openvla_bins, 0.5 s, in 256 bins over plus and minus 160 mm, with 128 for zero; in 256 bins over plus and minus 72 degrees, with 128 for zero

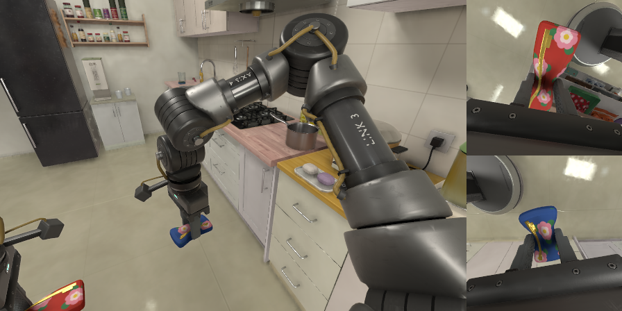R -101 173 499, 0 88 47, -61 -37 70, 35. L -341 262 333, 0 88 47, 61 37 -70, 33. Base. Head -38 28. Camera 1394, 0 -88 -47

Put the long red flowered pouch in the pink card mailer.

128 128 128 128 128 128 81 128 128 127 128 128 128 76 51 128 128 128 128
